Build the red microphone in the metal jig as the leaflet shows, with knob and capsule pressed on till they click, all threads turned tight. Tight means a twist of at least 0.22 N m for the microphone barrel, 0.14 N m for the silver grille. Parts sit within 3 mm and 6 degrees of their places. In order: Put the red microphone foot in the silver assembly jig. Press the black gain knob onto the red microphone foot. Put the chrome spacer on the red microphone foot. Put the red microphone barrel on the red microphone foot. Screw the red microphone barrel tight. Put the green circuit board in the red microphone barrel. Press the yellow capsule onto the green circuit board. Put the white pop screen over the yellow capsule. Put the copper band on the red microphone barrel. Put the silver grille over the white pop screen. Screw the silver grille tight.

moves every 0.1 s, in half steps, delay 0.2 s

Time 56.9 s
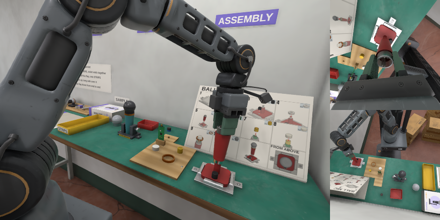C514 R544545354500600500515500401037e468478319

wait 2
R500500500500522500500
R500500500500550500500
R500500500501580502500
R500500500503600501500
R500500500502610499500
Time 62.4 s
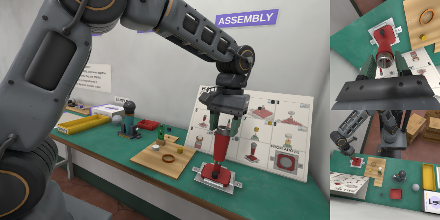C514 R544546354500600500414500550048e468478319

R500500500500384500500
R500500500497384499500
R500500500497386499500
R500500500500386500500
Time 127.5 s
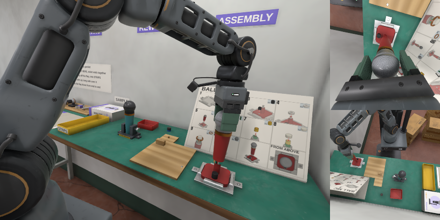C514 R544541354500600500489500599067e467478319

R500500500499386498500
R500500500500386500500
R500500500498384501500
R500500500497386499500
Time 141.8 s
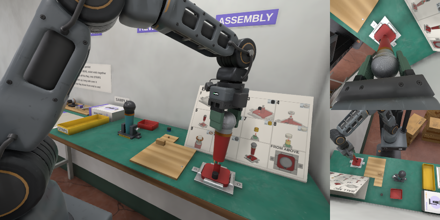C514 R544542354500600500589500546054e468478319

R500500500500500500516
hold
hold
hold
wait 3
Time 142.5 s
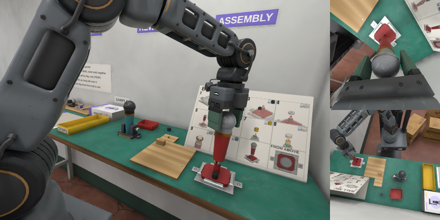C514 R544542354500600500589500546070e468478319

hold
R500480500500500500515
R500460500
R497434499
R497422497501498497500
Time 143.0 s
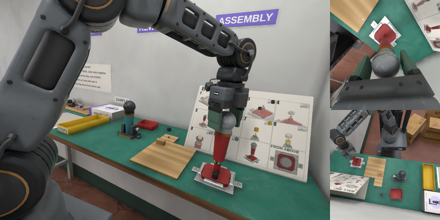C514 R544539354500600500589500546070e467477319

R489430494501492493500
R483450492501486488500
R475464489503480483500
R473474488506476480500
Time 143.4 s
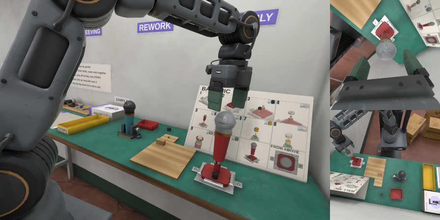C514 R543525353503600501587497549085e462475316

R469478485507472477500
R469480485505474476500
R472482486504476479500
R476484491503480483500
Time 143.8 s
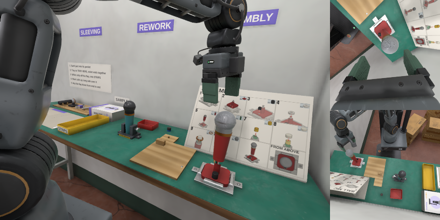C514 R537520351518598507576482563085e449471310

R484488494504486489500
R489492494503492492500
hold
hold
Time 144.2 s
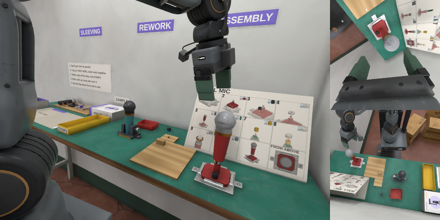C514 R532517349527595513564472571085e441471306

hold
hold
hold
hold
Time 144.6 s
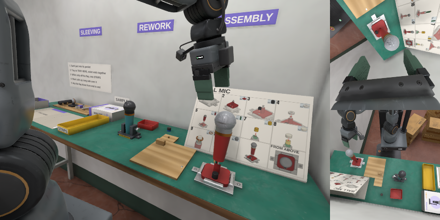C514 R532517348528595513564471572085e440470306

hold
hold
hold
hold
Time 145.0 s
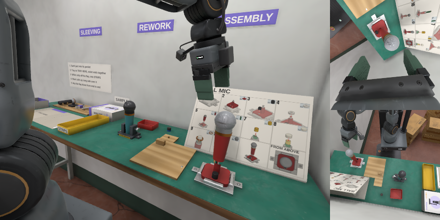C514 R532517348528595513564471572085e440471306

hold
hold
hold
hold
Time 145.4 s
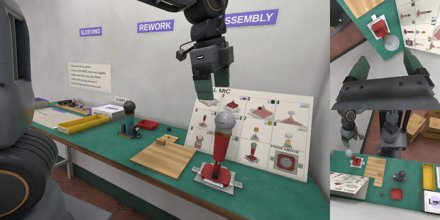C514 R532517348528595513564471572085e440471306

done
